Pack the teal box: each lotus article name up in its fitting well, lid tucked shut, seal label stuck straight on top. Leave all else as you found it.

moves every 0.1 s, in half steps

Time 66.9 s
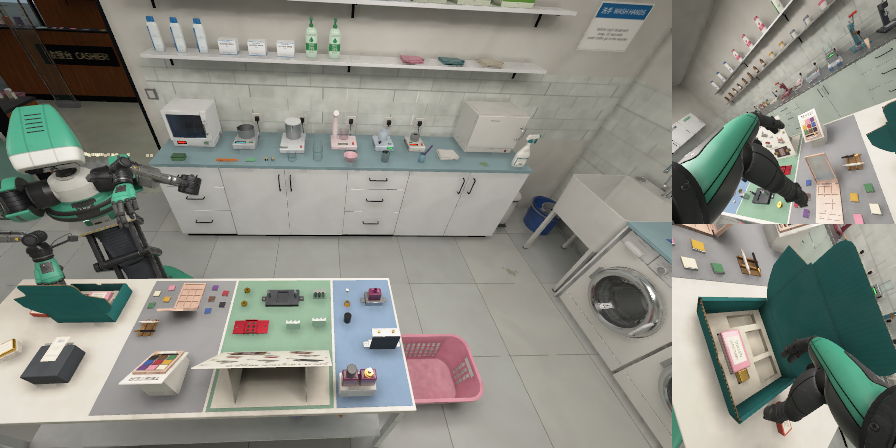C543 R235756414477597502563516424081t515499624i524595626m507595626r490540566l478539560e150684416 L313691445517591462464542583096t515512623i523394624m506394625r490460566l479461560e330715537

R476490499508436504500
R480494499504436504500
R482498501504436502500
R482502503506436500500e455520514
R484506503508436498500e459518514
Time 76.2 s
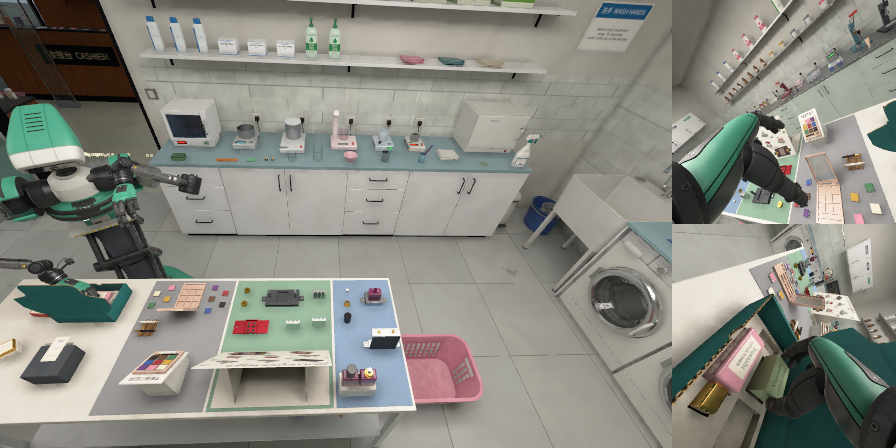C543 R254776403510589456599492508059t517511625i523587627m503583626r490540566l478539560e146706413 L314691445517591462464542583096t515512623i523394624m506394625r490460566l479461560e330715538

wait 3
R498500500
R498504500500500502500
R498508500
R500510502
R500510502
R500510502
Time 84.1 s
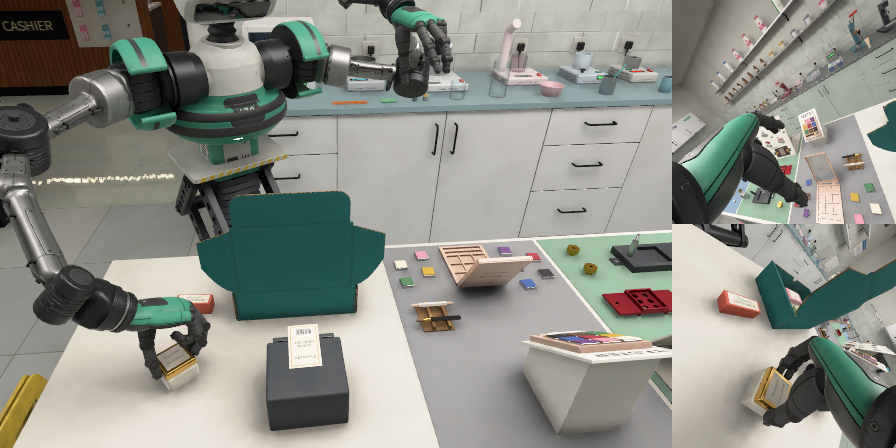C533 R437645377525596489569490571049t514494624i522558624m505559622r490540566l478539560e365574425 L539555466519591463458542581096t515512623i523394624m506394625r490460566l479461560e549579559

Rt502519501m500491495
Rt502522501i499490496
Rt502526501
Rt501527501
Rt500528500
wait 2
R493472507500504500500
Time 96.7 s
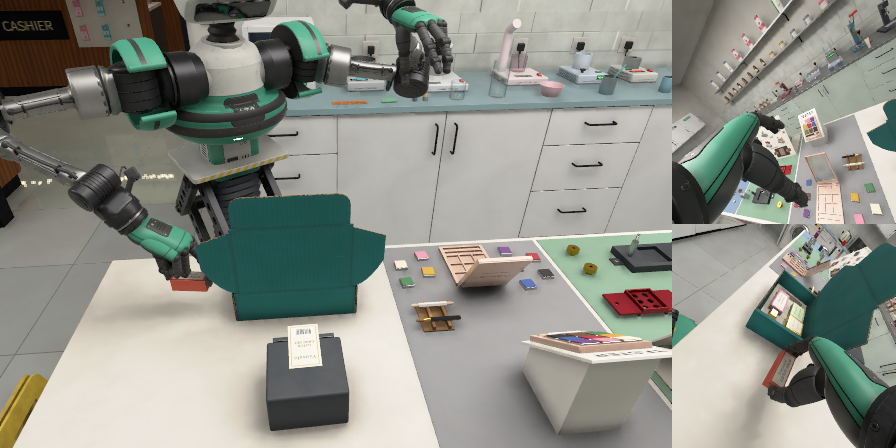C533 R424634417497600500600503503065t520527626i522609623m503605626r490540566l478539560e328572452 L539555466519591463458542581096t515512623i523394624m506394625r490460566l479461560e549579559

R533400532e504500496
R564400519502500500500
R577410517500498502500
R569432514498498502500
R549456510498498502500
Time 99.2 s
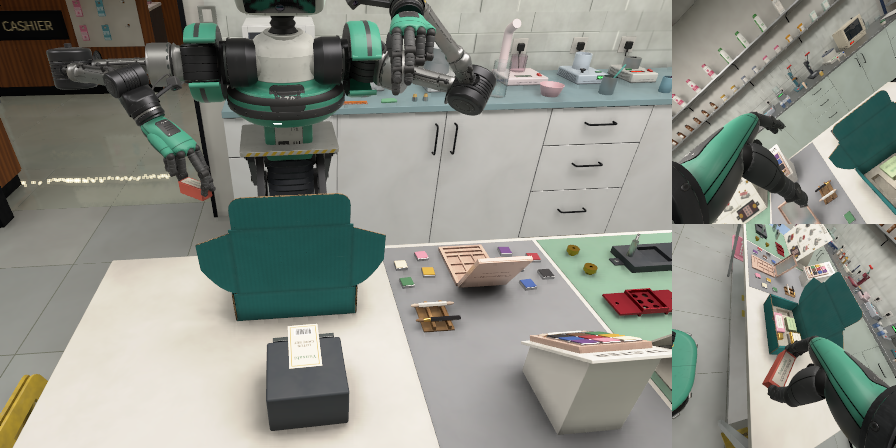C533 R419608461497600501588503453065t520527626i522609623m503605626r490540566l478539560e339568528 L526555449498591458504542591096t515512623i523394624m506394625r490460566l479461560e580579524

hold
hold
hold
hold
hold
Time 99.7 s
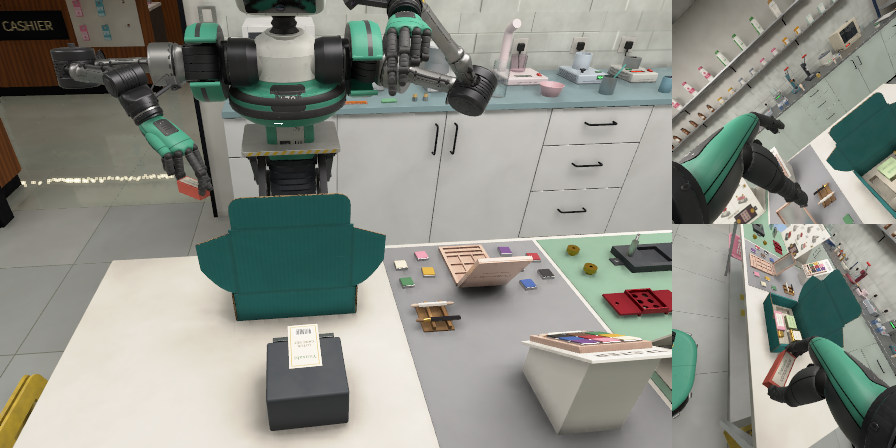C533 R418609462497600502587503451065t520527626i522609623m503605626r490540566l478539560e339568531 L524555448498591459506542591096t515512623i523394624m506394625r490460566l479461560e581579523

hold
hold
hold
R523490491500506500500
R550484481498512500500
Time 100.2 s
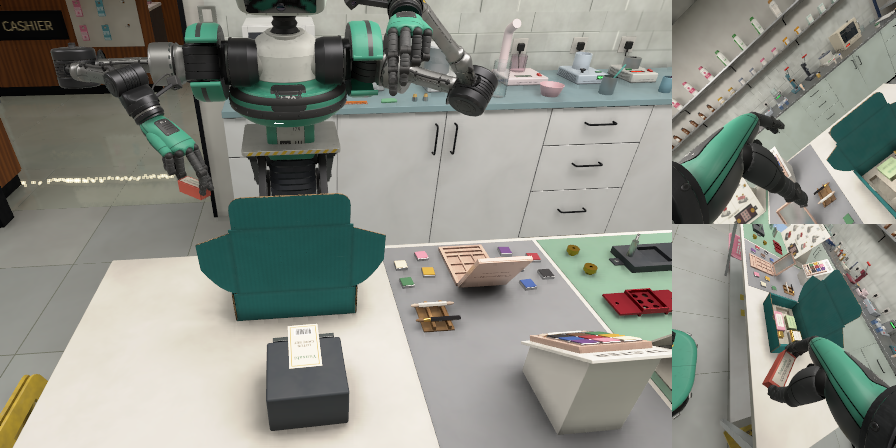C533 R420608462497600502587503450065t520527626i522609623m503605626r490540566l478539560e340568529 L525555448498591458506542591096t515512623i523394624m506394625r490460566l479461560e581579523

R586496469498518502500
R607518462498522502500
R619534457498526502500
R619538457498528500500e574480392
R618538455500530502500e597478390
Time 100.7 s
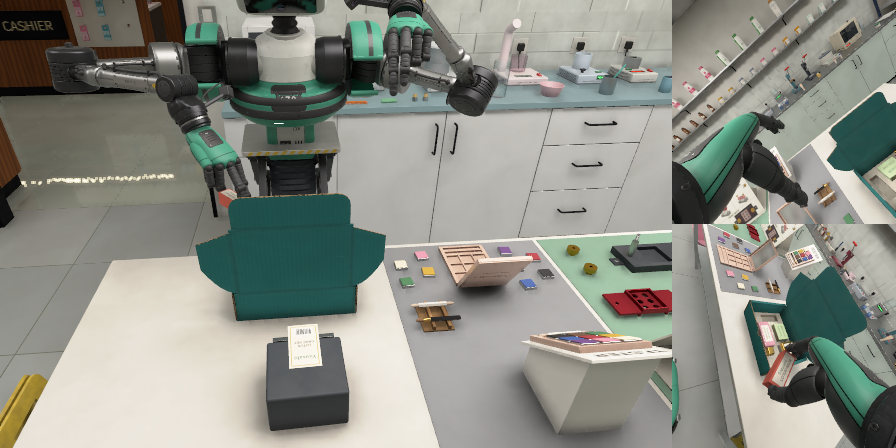C533 R445612453496600502576505435065t520527626i522609623m503605626r490540566l478539560e352563505 L525555448498591459506542591096t515512623i523394624m506394625r490460566l479461560e581579523

R618536453502534504500e610480396
R618534451502540502500
R617532447502546496500
R617528445501548492500
R617528447499548492500e629510448
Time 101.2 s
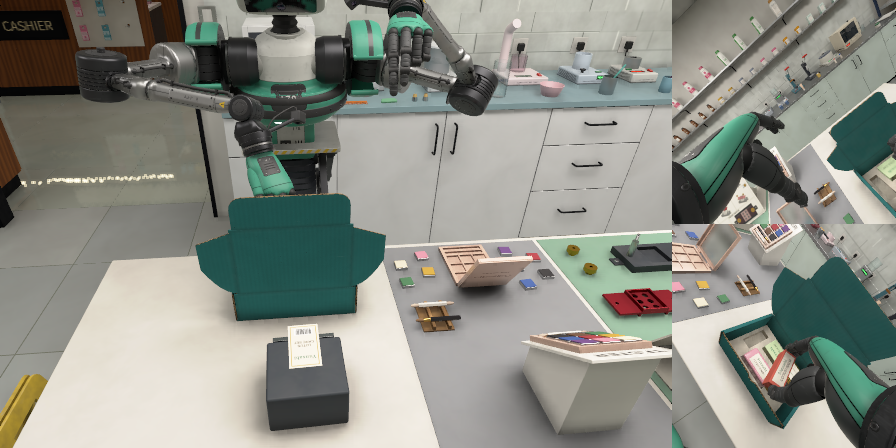C533 R474621440498600508549508413065t520527626i522609623m503605626r490540566l478539560e381562483 L525556448498591459506542591096t515512623i523394624m506394625r490460566l479461560e581579523

R618528451496548498500e641508459
R614528456496544502500e648514472
R586532471496532502500e614518487
R548534485496518502500e569520496
R515526494e528512499
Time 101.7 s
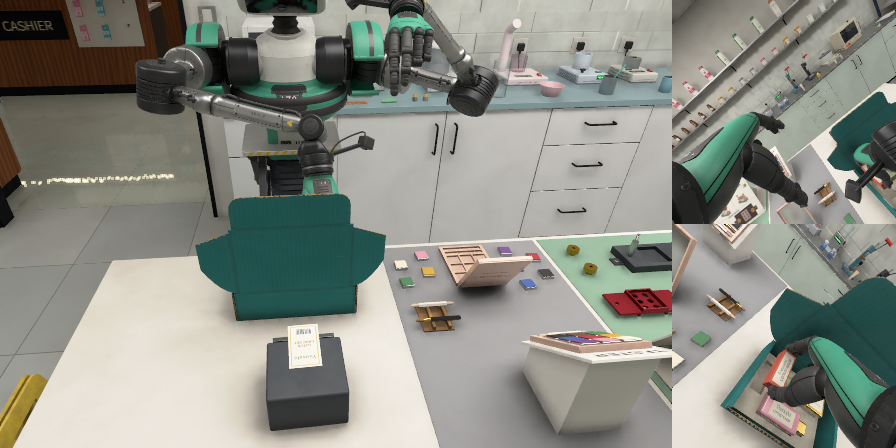C533 R498628431500600507520507402065t520527626i522609623m503605626r490540566l478539560e411565477 L525556448498591459506542591096t515512623i523394624m506394625r490460566l479461560e581579523

R502510498498502500500
hold
hold
hold
R498510504
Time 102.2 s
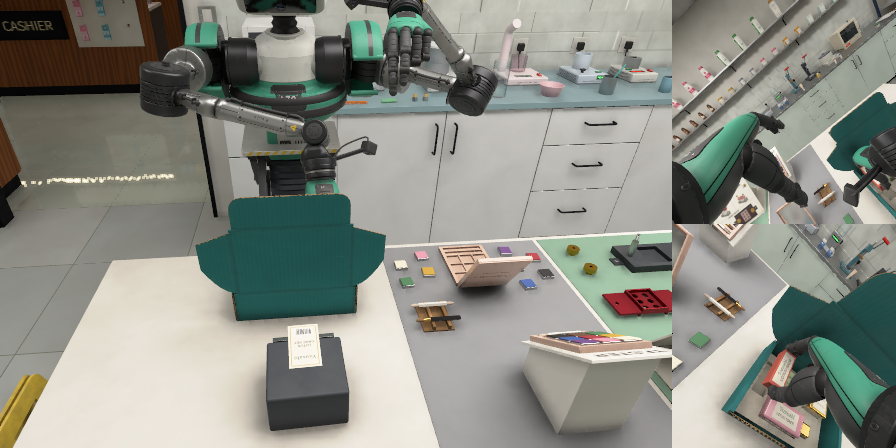C533 R498630431500600506519506402065t520527626i522609623m503605626r490540566l478539560e412566477 L525555448498591458506542591096t515512623i523394624m506394625r490460566l479461560e581579523

R495522508502500502500
R495534508
R498536504
R500540500
R500538500
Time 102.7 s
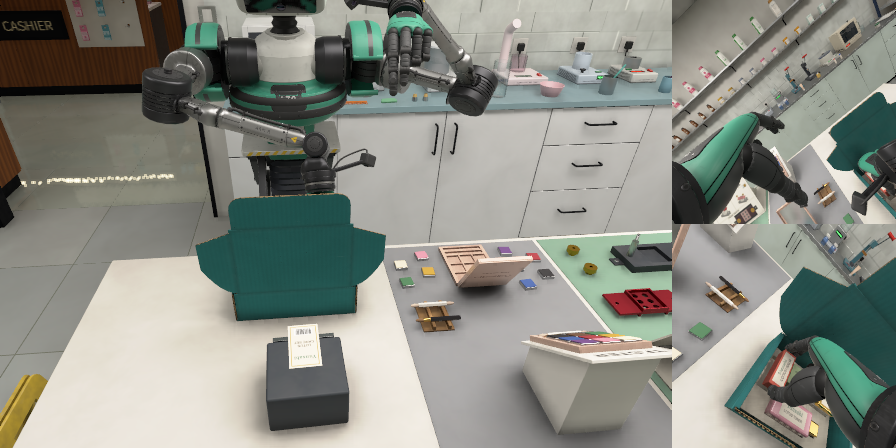C533 R497638432499600507519507402065t520527626i522609623m503605626r490540566l478539560e412570477 L525555448498591459506542591096t515512623i523394624m506394625r490460566l479461560e581579523

R500530498
R500522498
R500510496
R500504498
hold
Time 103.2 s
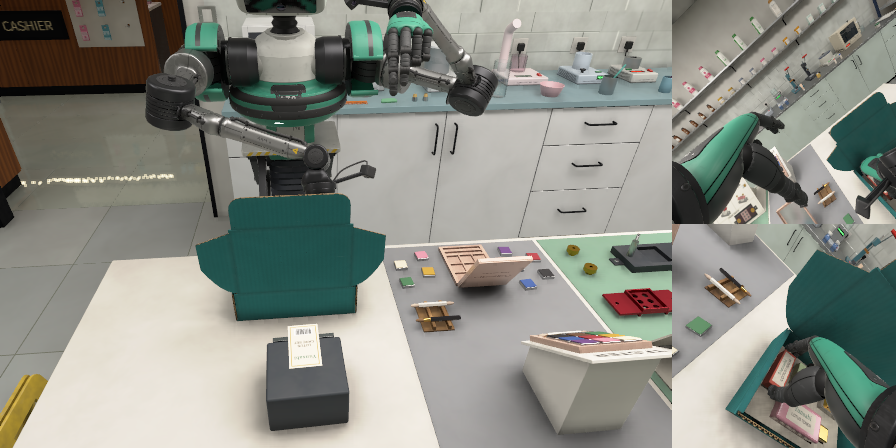C533 R497642431499600507519507402065t520527626i522609623m503605626r490540566l478539560e413572477 L525555448498591458506542591096t515512623i523394624m506394625r490460566l479461560e581579523

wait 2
R498498502
R496498502502502498500
R496500502
R498504500e498496500
R500508500500500498500
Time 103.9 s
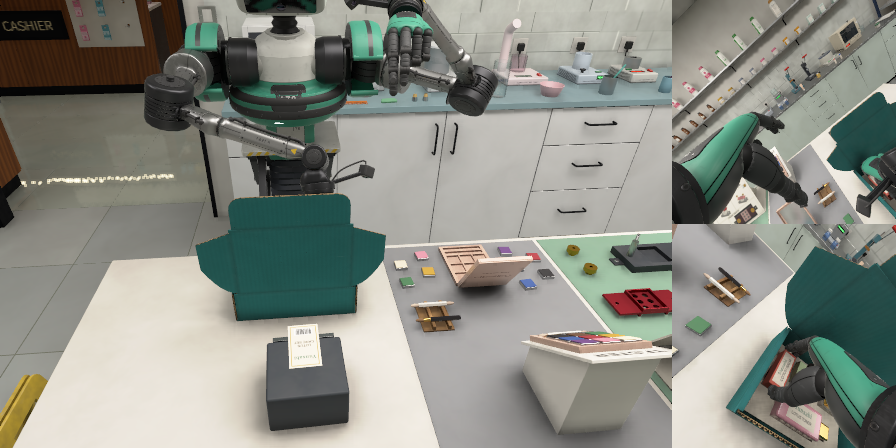C533 R497643431500600508518508402065t520527626i522609623m503605626r490540566l478539560e413572477 L525555448498591458506542591096t515512623i523394624m506394625r490460566l479461560e581579523

R500508500
R500508500
R500508500
R500506500
hold
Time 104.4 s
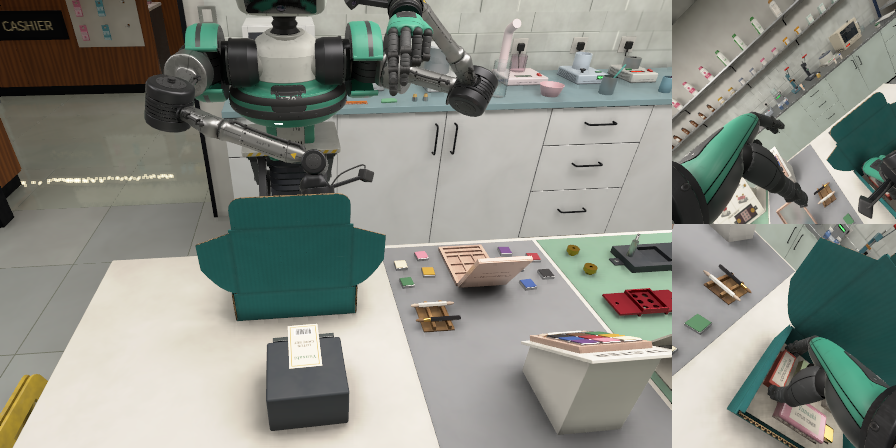C533 R497645431501600508518508402065t520527626i522609623m503605626r490540566l478539560e413573477 L525555448498591458506542591096t515512623i523394624m506394625r490460566l479461560e581579523

R500500502
R500500502
hold
Rt498500499i500504498m500506499
Rt499494498i501506497m500509498
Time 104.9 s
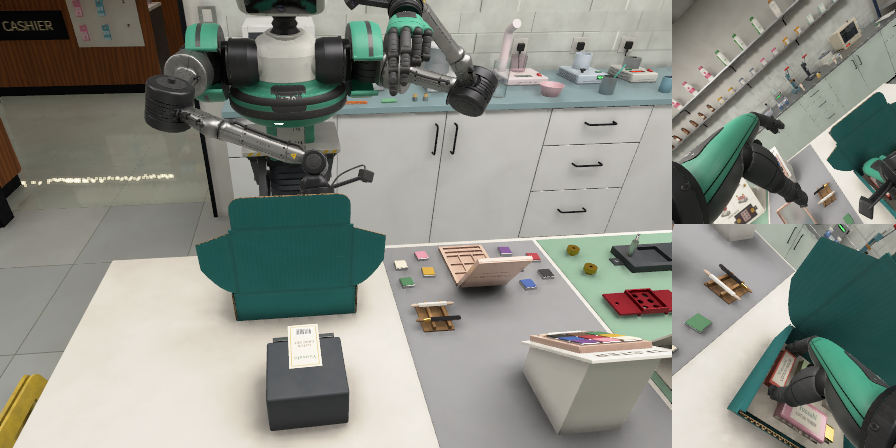C533 R497645431501600508518508402067t520527626i522610622m503607626r490540566l478539560e413573477 L525555448498591458506542591096t515512623i523394624m506394625r490460566l479461560e581579523

Rm500510497
Rm500504499
Rt500498500i500503499m500499501
Ri500502499m501497501
Rm501497501
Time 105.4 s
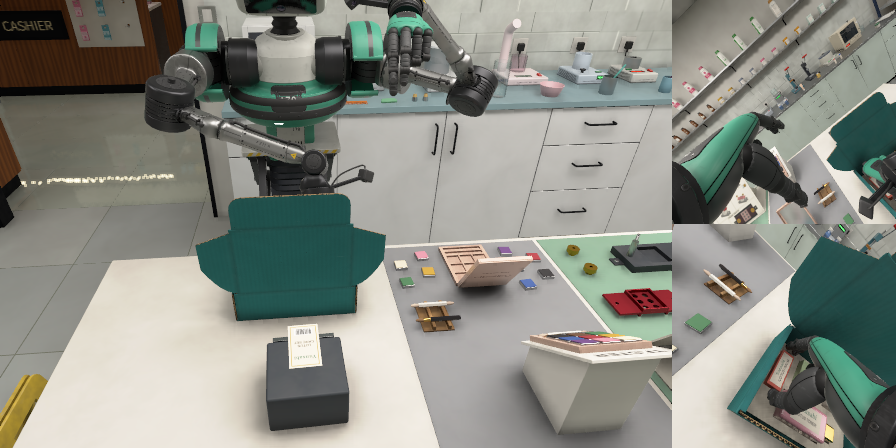C533 R497645431501600508518508402077t519521625i522613621m503613625r490540566l478539560e413573477 L525555448498591458506542591096t515512623i523394624m506394625r490460566l479461560e581579523

hold
Rm500499500
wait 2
R500468500
R498434502
R491398509500498502500e476448501
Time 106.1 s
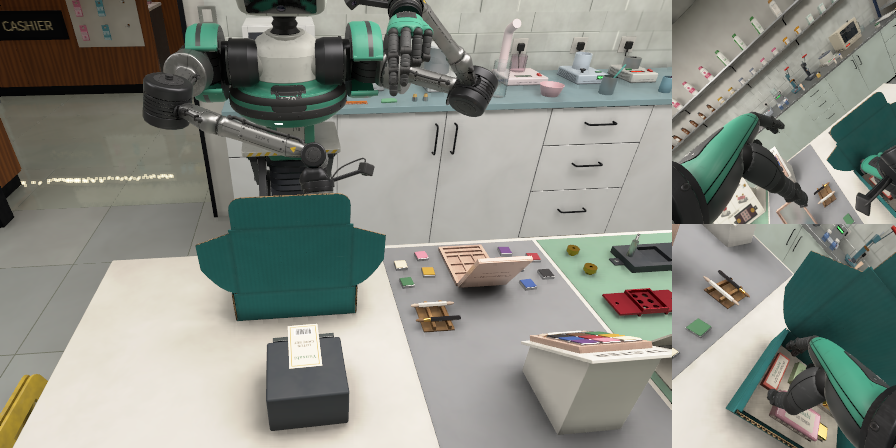C533 R497639431501600508518508402076t519521625i522614621m504611625r490540566l478539560e412571476 L525555448498591459506542591096t515512623i523394624m506394625r490460566l479461560e581579523

R486392519500496502500e473440503
R488420515500496502500
hold
hold
hold
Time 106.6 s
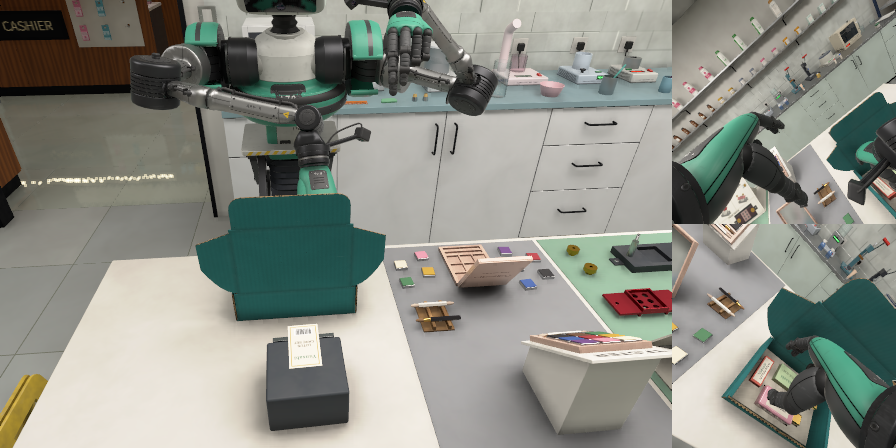C533 R495624434500600508521507402076t519521625i522614621m504611625r490540566l478539560e408563477 L525555448498591458506542591096t515512623i523394624m506394625r490460566l479461560e581579523

R500500500
R489476513500498502500t496480500i501481505m502482501
R468434531500492504500t496474500i501485505m502487501
R454396529498486504500t497475499i501496502m502498500
R451380507494482501500t499483497m501508499e440446515
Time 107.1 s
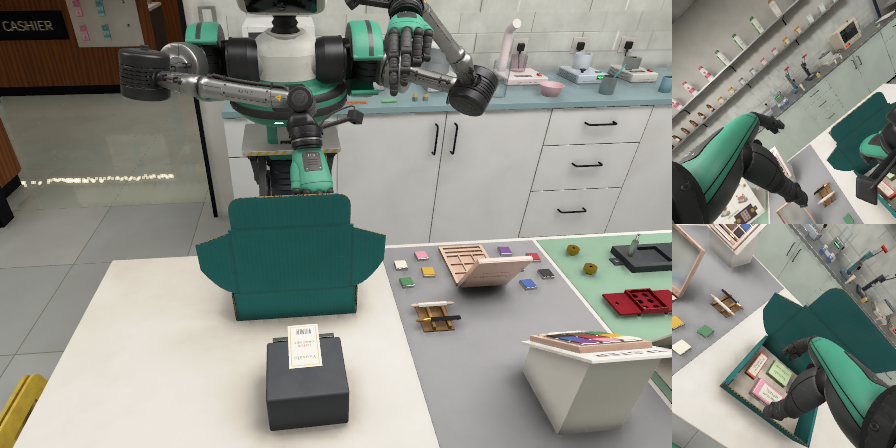C533 R490614438497600507525507403089t515496625i523601625m506599626r490540566l478539560e401558478 L525555448498591458506542591096t515512623i523394624m506394625r490460566l479461560e581579523

R456376477492482501500i500505499e452450519 L484506498496496504500
R460376457490482499500t500496499e464456518 L462520494489492509500
R460384445490486497500m500501500 L435540489480486516500
R453398436489492495500 L411558482473482523500
R450432424494494495500 L402568475467486528500
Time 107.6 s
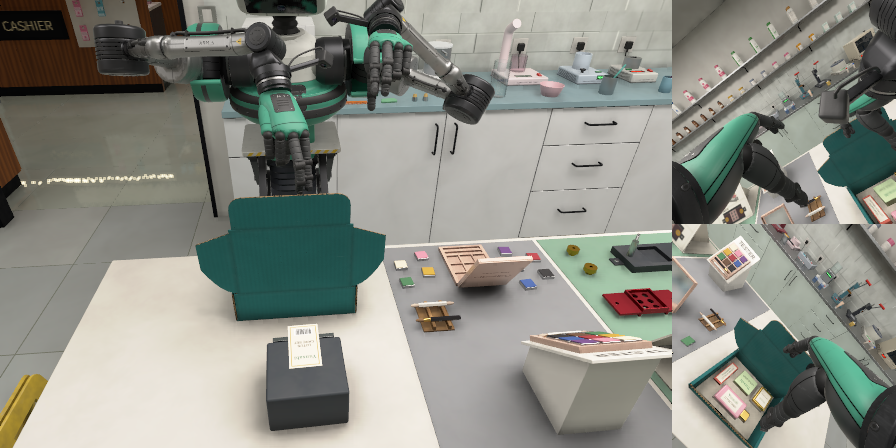C533 R479584428499600498538498407096t515488623i523605624m506606625r490540566l478539560e391548482 L514562446493585447493552585096t515512623i523394624m506394625r490460566l479461560e578585520

R450482408502492498500 L407578466462494532500
R463526419508492501500 L418586463462500536500
R483546456506494501500 L424594463468504539500e467594525
R497540490 L426600474472508539500e464590532
R500522502 L429606484476510538500e465588542
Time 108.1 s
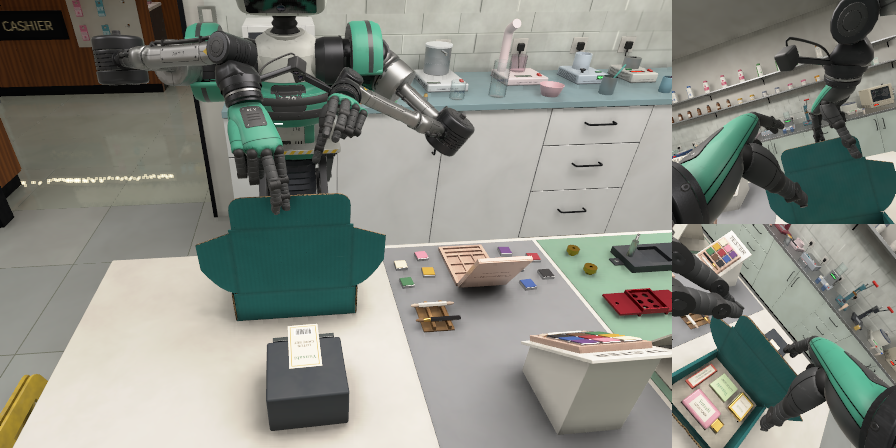C533 R472588413500600501543501409096t515488623i523605624m506606625r490540566l478539560e391553481 L492582436470561426473569568096t515512623i523394624m506394625r490460566l479461560e569607523

R498506504 L438612495480516538500
L451618503480526538500
L458620493482532536500e475568576
L459616473487532531500e454564553
L460592457492524521500e437554521
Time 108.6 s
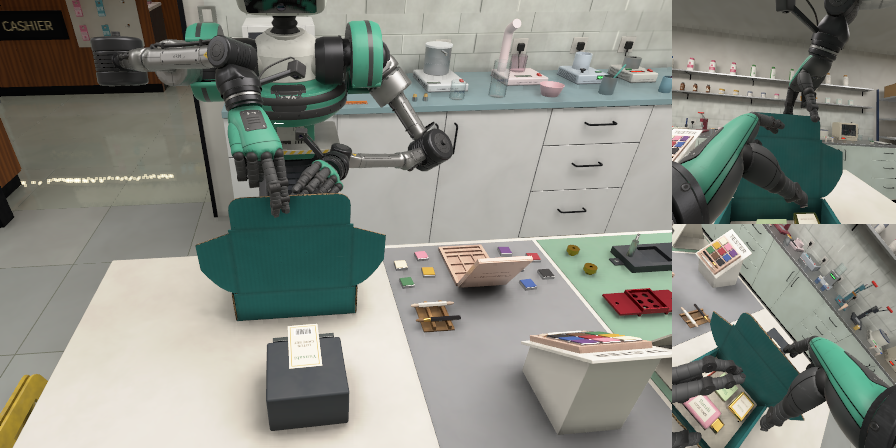C533 R472588414500600500542500409096t515488623i523605624m506606625r490540566l478539560e390554481 L477609434440535428464569563096t515512623i523394624m506394625r490460566l479461560e561626538

L469558454497512512500e444534496
L480524464
L492506481500500502500
L501500494
hold
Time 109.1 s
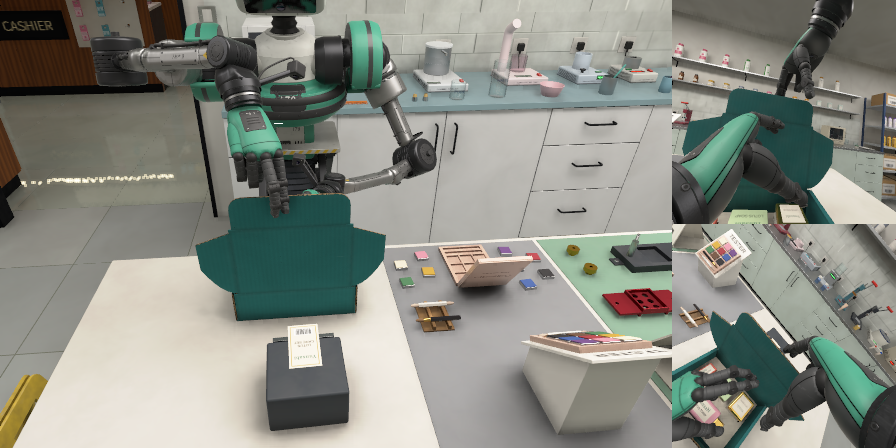C533 R471588414500600500542500409096t515488623i523605624m506606625r490540566l478539560e390554481 L472617428434530432464568564096t515512623i523394624m506394625r490460566l479461560e553630537

hold
hold
hold
R497498510 L499494494
R496496522 L497492490500498500500
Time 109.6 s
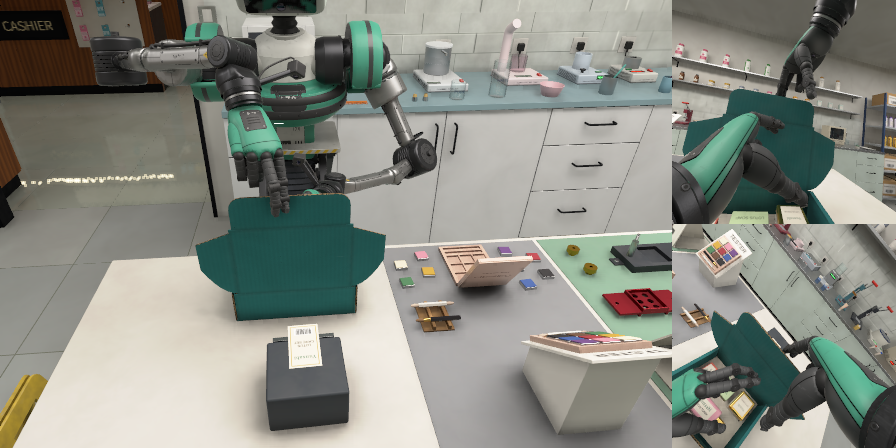C533 R471588415500600500542500409096t515488623i523605624m506606625r490540566l478539560e390554481 L472616427434530431464568564096t515512623i523394624m506394625r490460566l479461560e553630536

R492494533e477492509 L497492490
R494496540e475490511
R493498542498498498500e470492513
R496502540496498498500 L500502500
R495506530494500497500 L500504500
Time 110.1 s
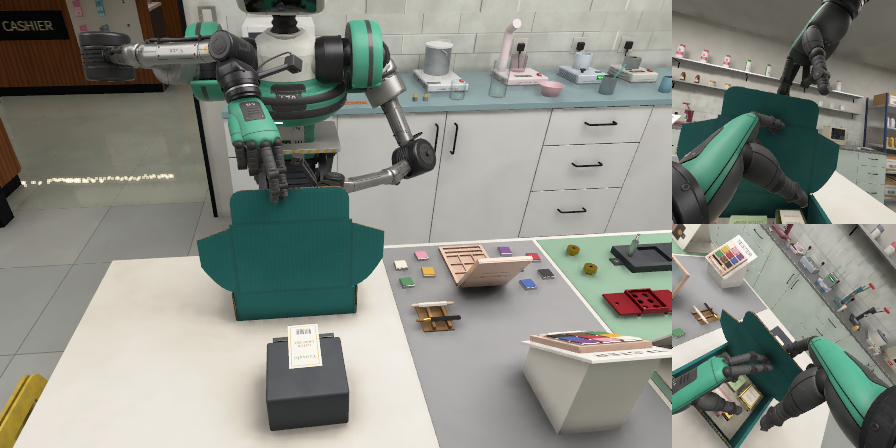C533 R470588424501600498543498410096t515488623i523606624m506606625r490540566l478539560e383552484 L472616426434530431464568564096t515512623i523394624m507394625r490460566l479461560e552630535

R498508522492500497500 L500506500
R498512520491500495500 L498508498
R495516524489500495500 L498512496
R495522530485500492500i501498501 L500512496m499498500
R494528532483498492500 L502514496m498497500
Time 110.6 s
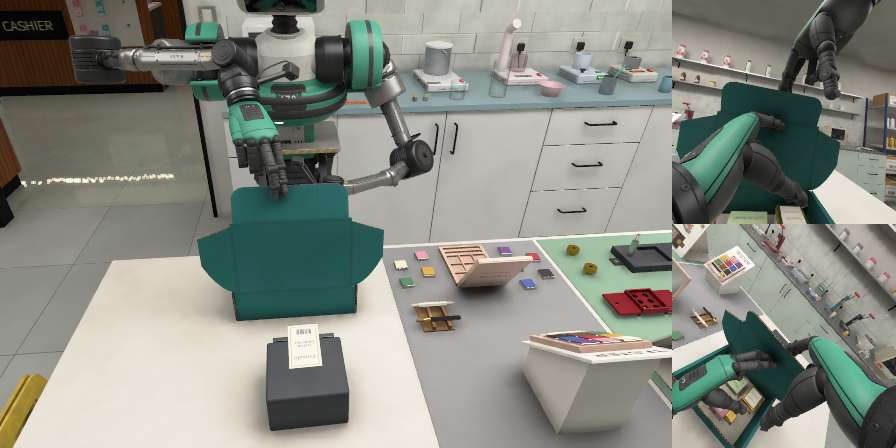C533 R469592429506599487542485410096t515488623i523610623m506606625r490540566l478539560e377554487 L472618426434530431464568563096t515512623i523394624m508396625r490460566l479461560e550631536

R495536530481498490500i501495502 L503516494
R497542528481500490500 L505520492m497495500
R497550524481500490500i501493503 L509524493
R498554520479500492500i501492503 L513528493m496494500
R499558512479498492500e481534508 L515530494m496494499e501506508
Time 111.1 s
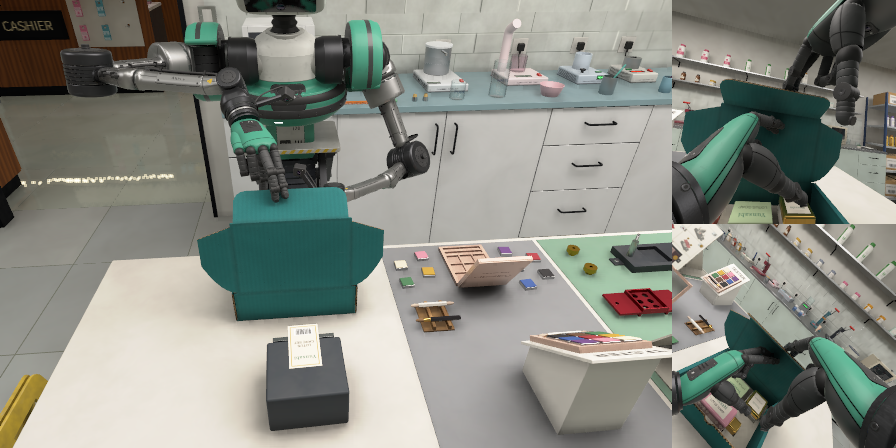C533 R468601435515593467539464415096t515488623i524608623m506608625r490540566l478539560e368561490 L473623426434530431464568564096t515512623i523394624m507395626r490460566l479461560e549633539

R501560506481498490500i500491503 L517530494
R503556494483500490500m500498501 L521530492m497495499
R504548486485500492500 L523528494
R504544480487500494500 L525524497
R504540478489498495500 L526518499
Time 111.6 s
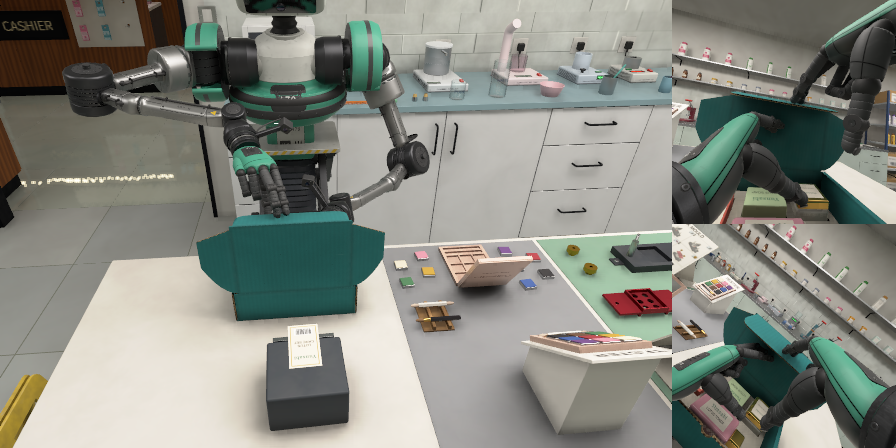C533 R469611432522586453536448423096t515488623i524602626m506609625r490540566l478539560e366570491 L478629425434530431463568564096t515512623i523394624m504390625r490460566l479461560e549634541

R504534478i499498501m501496501 L522512498m501501500
R504526480500500500500i499502499 L516508500m502503500
R504518486i500504499m501493502 L510504499m502503500
Ri500505498m501492502 Lm502502500
Rm501491502
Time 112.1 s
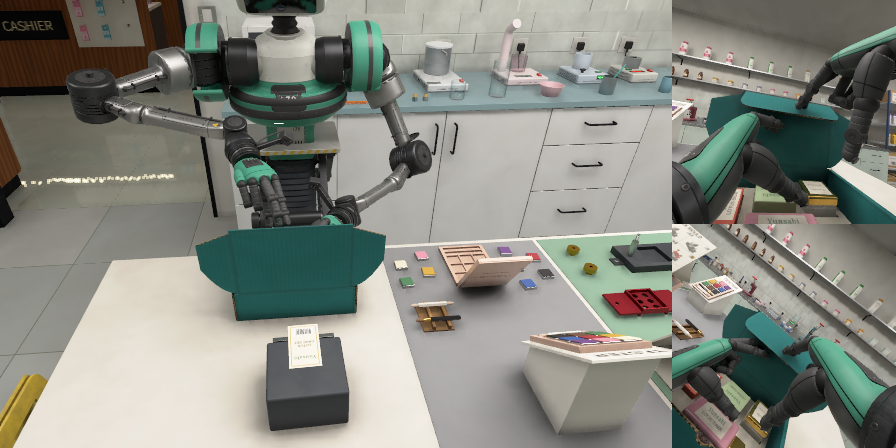C533 R470614429523584451536446424096t515488623i524602625m506609625r490540566l478539560e367574490 L481630425434530431464568564096t515512623i523394624m506393625r490460566l479461560e551634543

hold
Rm500492502
R498500500t500505501i500497499m499492500 L504498498t500495501i500509501m500507500
R494488503508502503500t500511501i500492500m499488500 L510492497500502500500t500489501i500514501m500512500
R492466503515502508500t500511501i500490500m499488500e500460500 L522484502t500489501i501513500m500513500
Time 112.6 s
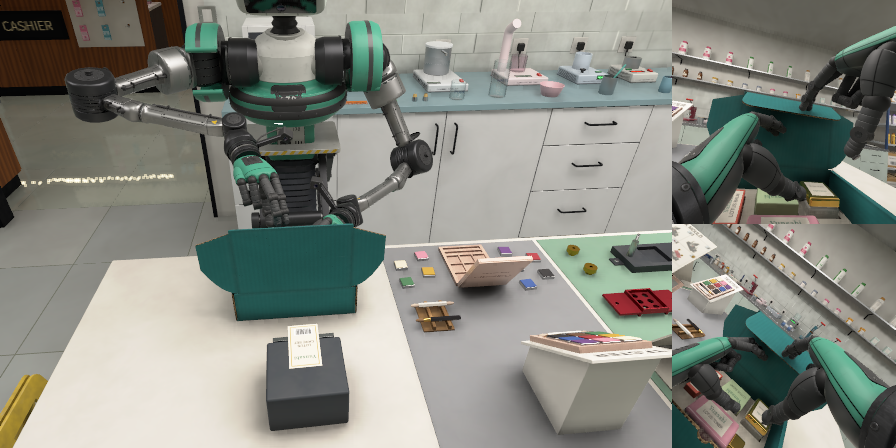C533 R469613430522585453536448422086t515496624i523595626m507600625r490540566l478539560e367573491 L482629425434530431464568564085t515504624i523406625m507402625r490460566l479461560e551633543

R494440501523502513500t500512500i500489499m499487500e506434497 L533474514t500488500i501511500m500513500
R497422494528502515500t500512500i500489500m499488500 L547468533t500488500i500511500m500513500
R500416480532502516500t500512500i500490500m500488500 L559464553t500488500i500506500m500511500
R482426464532504506500t500505500i500495500m500495500 L566468560502496500500t500495500i500505500m500505500e575460553
R445446450525510489500t500504500i500497500m500495500 L564482553508490501500t500496500i500502500m500503500
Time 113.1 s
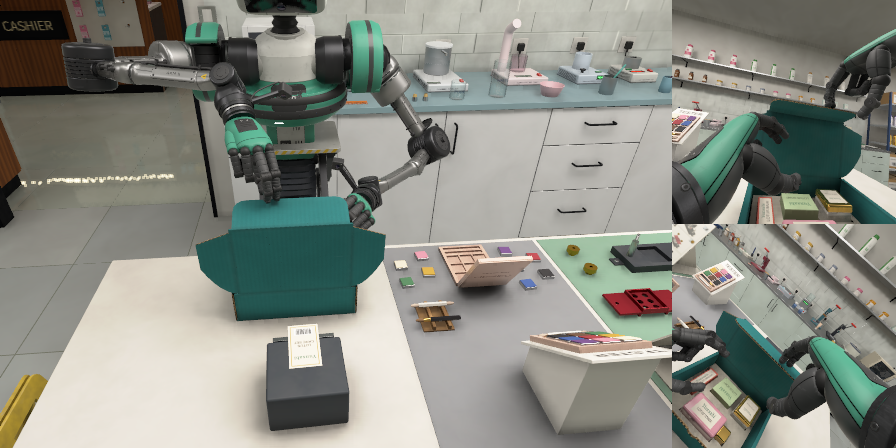C533 R466595426514596475538471412056t515511624i523581625m506584625r490540566l478539560e370558489 L496622435435531430463567564056t515489624i524419625m507418625r490460566l479461560e564627551

R417482434521520470500t500503500m500498500r500500499 L552494536514480502500t500495500i500504500m500503500r500500499l500500499
R412514422521528458500t500512499i500494499m500494499r500501498l501500498 L533502514520472504500t500499500i500501500m500501500r501500500
R422538419521530454500t500502500i500499500m500499500r500501500l501500500e468538521 L519508494523468507500t500495500i500503500m500503500r500500499
R432546424519530452500t500498500i500502500r500500501e474532519 L516510482525468511500t500501500i500499500m500499500r500500501
R440546441515532451500 L523504474529472513500
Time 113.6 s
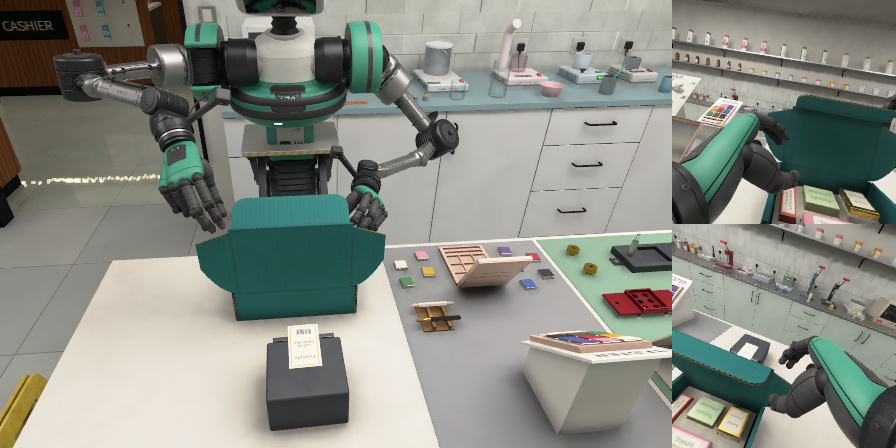C533 R448600408544588484507479402050t515515624i523580625m506581625r490540566l479539560e361565495 L504624436450541424444552564050t515486624i524421625m506420625r490460566l478461559e570623553

R445540466511534451500t500497500 L536488470531476513500
R452538483510532449500 L548484463532482516500
R461530486506530446500 L561482456532488522500e525464460
R467530490504532450500 L567484455529490527500e528462467
R465534504503538456500 L569486459527490531500e525466477
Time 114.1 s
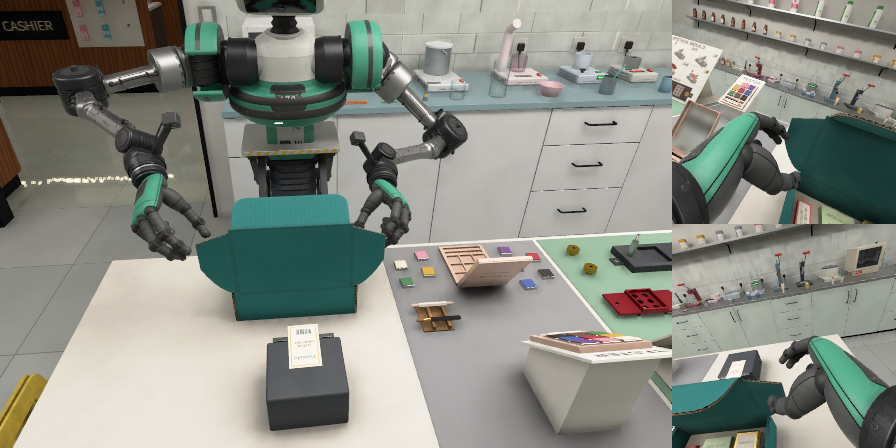C533 R438608403572564473473491404052t515513624i523581625m506581625r490540566l479539560e354574502 L517621426451552430429523566053t515487624i524420625m507419625r490460566l478461559e573617544

R463536522502546462500 L564486463522490535500e518472482
R460538536504552468500 L558480466518494534500
R469536527501546474500 L540484466513496528500
R486530500500532484500 L520494466508498517500
R502520482499516492500 L503506472
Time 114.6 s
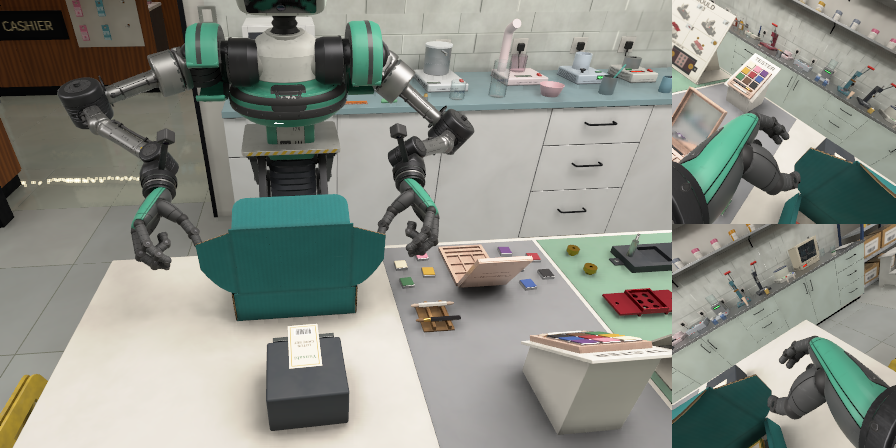C533 R431616406571549449441501419053t515513624i523581625m506581625r490540566l479539560e351584509 L527618418443548434424498565053t515487624i524420625m507419625r490460566l478461559e576612539

R506510485 L500506484
R503502494500502500500
hold
hold
hold
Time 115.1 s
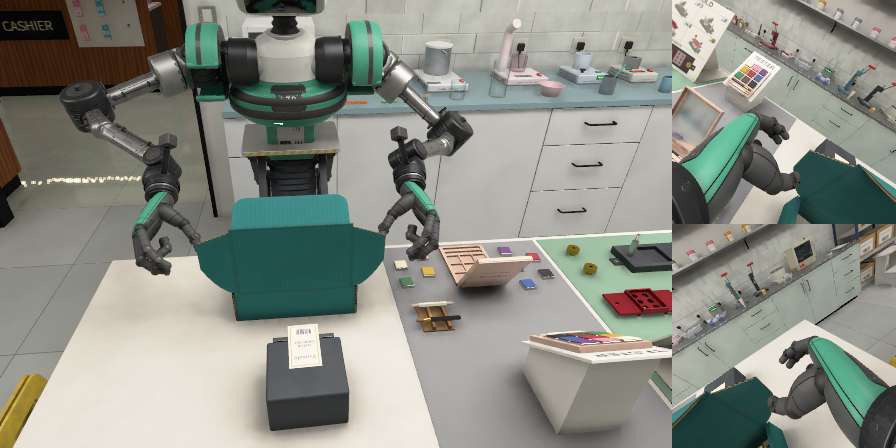C533 R432617405570549448440502420053t515513624i523581625m506581625r490540566l479539560e352585507 L527618417443549434424498565053t515487624i524420625m507419625r490460566l478461559e575612538

hold
R518502504t500506500i500495500m500495500 L480500498498500500500t500494500i500506500m500505500
R536502506498500500500t500512500i500489500m500489500 L462498496496500500500t500489500i500511500m500511500
R548502503496502498500t500512500i500488500m500488500e525512475 L451500490498498500500t500488500i500512500m500511500
R549502497498506500500t500511500i500488500m500488500 L451500485500496500500t500489500i500512500m500512500
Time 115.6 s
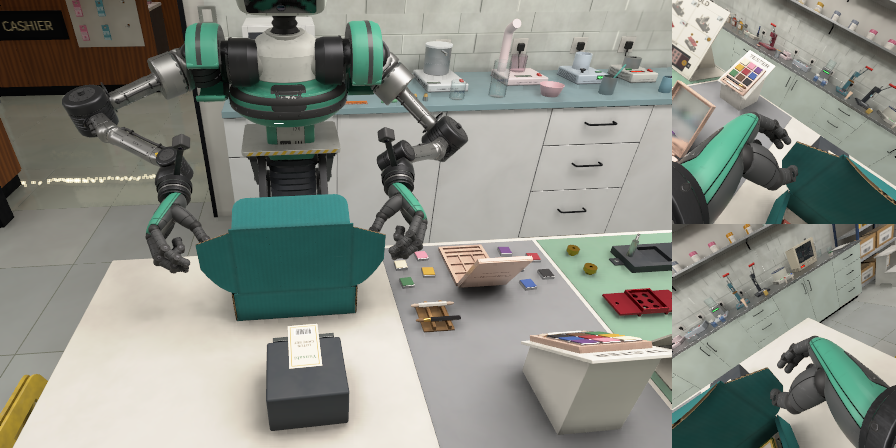C533 R438617405570547447439501421030t515525624i523569625m506569625r490540566l479539560e355587505 L520618415443548433423499564030t515476625i524432625m507430625r490460566l478461559e571615535

R545500495500510500500t500510500i500488500m500488500 L457500485500492500500t500490500i500512500m500511500
R536500498500514500500t500510500i500489500m500489500 L465500490500486500500t500490500m500512500
R524498503500522500500t500506500i500495500m500495500 L476500497500476500500i500506500m500505500e462522476
R515498508500530500500t500499500i500499500m500500499 L483500504500468500500t500501500i500501500
R511498509500534500500t501505498i499496498m500496498r500500498l500500499 L487500507500466500500t502489496i498509497m499505497r500500498l501500499
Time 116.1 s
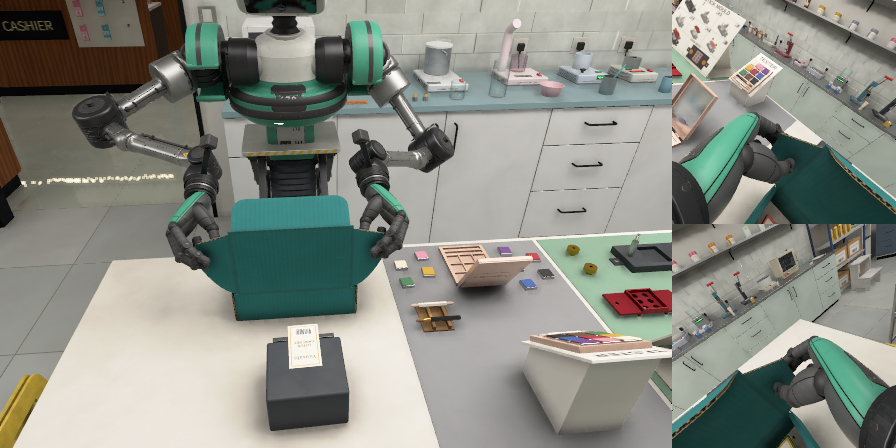C533 R444617405559548435426501433012t514534624i524560626m506560625r490540566l479539560e363591498 L514618414457548424413499549011t514467624i524439626m506441625r490460566l478461559e561620529

R509498509498534500500t502506498i499494498m500495498r500500497l500500498e541514472 L487500507500466498500t503476490i497516493m499511494r500500497l501500497
R507498511498534500500t502509497i499492498m499493498l500500497 L489500507500466498500t505471486i497518492m499513493r500500497
R507498511498534502500t503510497r500500498e545524477 L491500509500466498500t505473487i498512495r500500497l501500497
R507498513500530502500t503512497m499494498r500501498l500500498e546536485 L495500509500468500500t505474488m499513494r500500497
R505498513500526500500t503514496r500501498e543540491 L495498511498472500500i497508497r500500497l501499498
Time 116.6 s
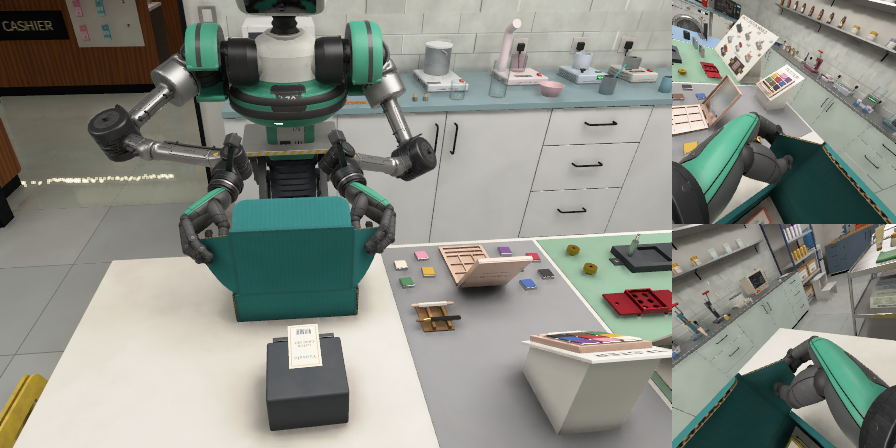C533 R445617407540548422411500455007t514534624i523556625m506557625r490541562l479540556e373597493 L513618415479548415403499524000t515461623i523448623m506444624r490460561l479461555e550625524

R503498512500522500500t503515495i499494498m500493497r500501498l500501498e535532496 L495498511500478500500t504476489r500500497l500500498
R503500510500518500500t504516495i499494498m500492497r500501498e528526497 L495500511500484498500t504478490i498507498m500512494l500500498
R503498510500512502500t504517494i499493498m500492496e522520498 L495500509500488500500t504481492i499505499m500511495r500499497l500500498
R503498510500508502500t504519494m500491496r499501498l500500499e518518500 L495500509500492500500t504483494i500504499m500509496l500499498
R505498513t504520493i499493498r499501498l500500498e512518503 L493500511t503485495i500503499
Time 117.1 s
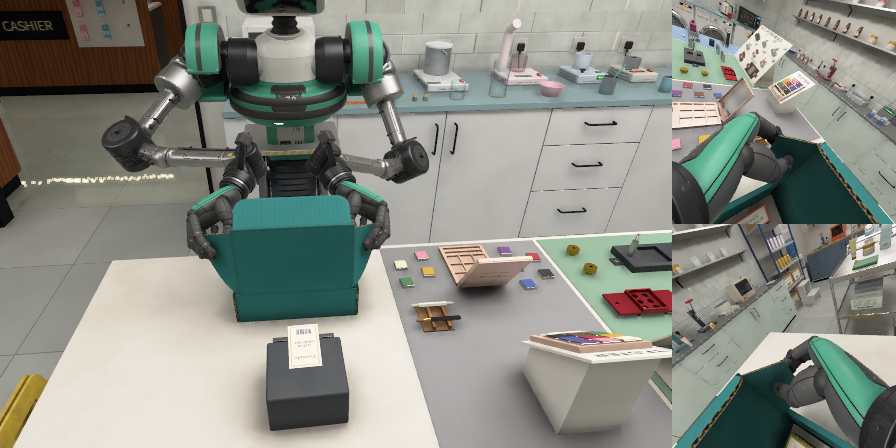C533 R446617410531549418406500465004t515535624i523554624m507556625r490542559l478540554e379603492 L512618418488548413401499513000t515462623i523448624m506444624r491459557l479460552e544626522

R507498513t504521492m499490495r500501497l500501498e509516505 L491498511t502488496i500502499m499507497r499499499l500499499
R508498515t503516494i499495498m499492496l500501498e507516507 L489498513t502490497i500501500m499505498l500499499
R510496515500498500500t502512496i500498499m499493497r500501498e505516509 L485498512500504500500t502493497i500501500m500504498r499499499
R514498516500492498500t502508497i500499499m499494497l500500499e501516510 L481500512500508500500t501495498i500501500m500506497r500499499l500499500
R519498514498488498500t502506499i500499500m499495498e495514509 L479500512500514500500t501497499r500498499
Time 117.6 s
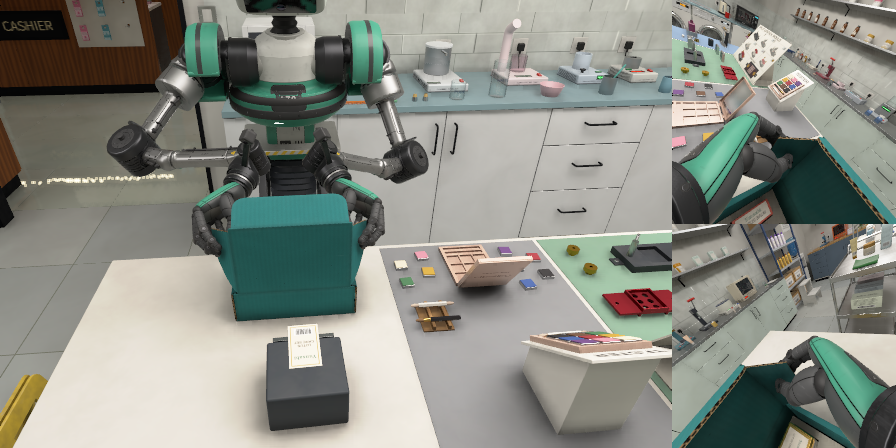C533 R448617413533549419407501463000t515540623i523554624m507556625r490543556l478541551e380607494 L509618420486548414401500516000t516459622i524446625m506444624r490458556l478459551e544626523

R521498512498484500500t502504499e493508507 L477500508500516500500i499504498
R519498508500484500500t502503499m499494497 L479498504500516500500t500495499i499505498m500506497
R516498504t501502499m500496498 L486498502
Rt501500500i499498499m500498499 Lt500493498i498507498m500504499
Rr500499501 Lt500494498
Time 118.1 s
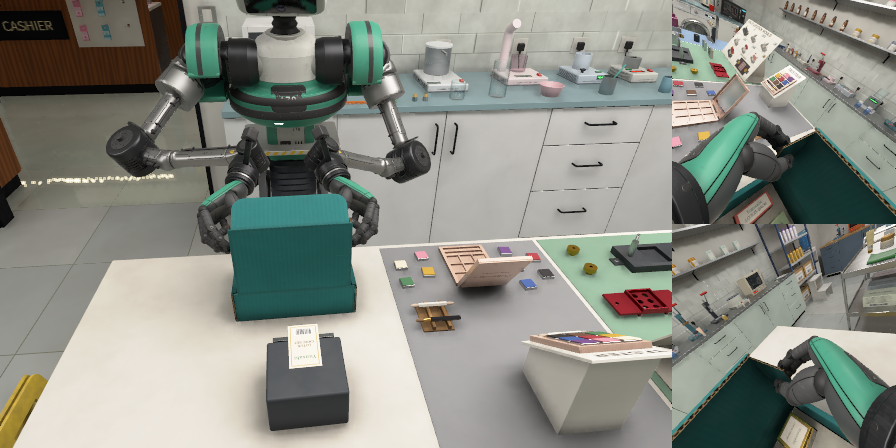C533 R451617414539548422410500456001t516539623i523555625m506554624r490543556l478541551e379608495 L506618421479548415403500523000t516460623i523444625m507446624r490457556l478458551e546627524

Rt500501500l501500501 L494500499t499496498i499506498m499503499
Rt500502499i500497499 L494500499t499498499i500505498m499501499
R500500500500494500500t500501500i500498500m500499500 L498500500500506502500t500499499i500502499
R496500498500488500500t501500500i499500500m500499500r500501499l499500499 L502500498500514502500t500499500i499500500m501500500
R489500495500476500500t500499500i500501500m500501500 L510500497500524500500t500501500i499499500m501499500
